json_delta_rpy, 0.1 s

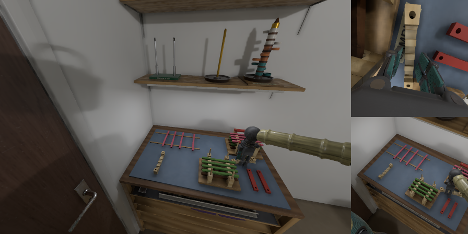R 628 -520 30, -1 0 -100, -97 26 1, 43. Base. Camera 140 -11 694, 86 -9 -51, -11 -99 0

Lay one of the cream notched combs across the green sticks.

{"arm": {"grip": 0.17}}
